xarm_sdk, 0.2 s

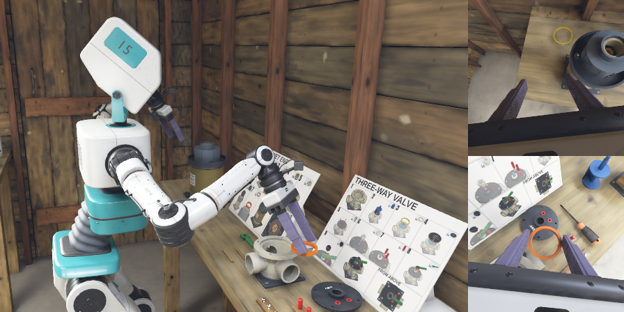R 448 -577 155, 35 -43 -83, -77 -64 1, 70. L 370 363 261, 50 13 -86, 25 -97 0, 82. Base. Camera -159 -1420 656, 40 88 -25, 91 -41 2
right.set_servo_cartesian([447.6, -577.2, 154.8, 179.2, -33.4, -49.6])
right.set_gripper_position(463)
left.set_servo_cartesian([370.4, 362.7, 260.9, 179.9, -31.0, 14.7])
left.set_gripper_position(544)
base.move(0.0, 0.0, 0.0)

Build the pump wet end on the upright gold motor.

right.set_servo_cartesian([464.3, -534.8, 170.8, 179.8, -33.2, -45.9])
right.set_gripper_position(399)
left.set_servo_cartesian([370.5, 362.5, 261.2, 179.8, -31.0, 14.6])
